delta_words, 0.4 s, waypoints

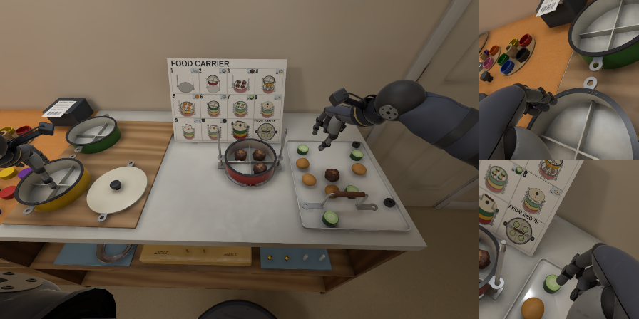R 228 382 427, -23 97 0, -3 -1 100, 31, tips 15 15 124, 15 79 125, 6 44 74, -10 40 66, -22 39 59. L -567 461 363, 0 100 0, 69 0 -72, 96, tips 15 15 121, 21 -109 122, 4 -109 124, -12 -110 120, -28 -107 100. Base. Head 12 48. Camera 1403, 0 74 67, 100 0 0

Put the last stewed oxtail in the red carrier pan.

R right 74 down 54 near 20 ccw 7 close 1t500500500i500500500m500500500r500500499l500500499 L right 0t500500500i500500500l500500500 B500500500
